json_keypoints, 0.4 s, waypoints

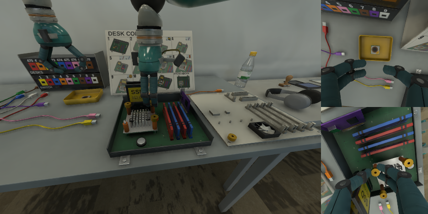R 486 -29 73, 1 0 -100, -97 25 -1, 11, tips 0 -15 146, 12 13 147, -12 14 147. L 647 264 126, 9 1 -100, 6 -100 -1, 33, tips 0 26 130, 12 -24 131, -12 -25 131. Base. Head -8 33. Camera 195 -13 235, 83 -12 -54, -14 -99 0
{"right": {"points": [485.2, -28.9, 193.3, 501.3, -32.9, 73.4, 471.3, -25.1, 73.1], "thumb": [0.0, -14.7, 146.0], "index": [11.5, 13.1, 147.3], "middle": [-11.5, 13.7, 147.1]}, "left": {"points": [636.5, 261.9, 245.1, 648.8, 236.9, 125.4, 645.5, 290.2, 125.8], "thumb": [0.0, 26.0, 130.1], "index": [11.5, -24.5, 130.7], "middle": [-11.5, -24.6, 130.9]}, "base": [0.0, 0.0, 0.000], "head": [-0.141, 0.575]}

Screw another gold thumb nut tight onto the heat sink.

{"right": {"points": [484.2, -30.5, 193.2, 489.3, -39.8, 73.3, 480.5, -21.8, 73.2], "thumb": [0.0, 3.6, 137.0], "index": [11.5, -0.3, 140.9], "middle": [-11.5, -0.4, 141.0]}, "left": {"points": [637.0, 261.6, 245.1, 649.1, 236.8, 125.3, 645.7, 290.0, 125.8], "thumb": [0.0, 26.3, 130.1], "index": [11.5, -24.1, 130.8], "middle": [-11.5, -24.1, 130.8]}, "base": [0.0, -0.2, 0.000]}
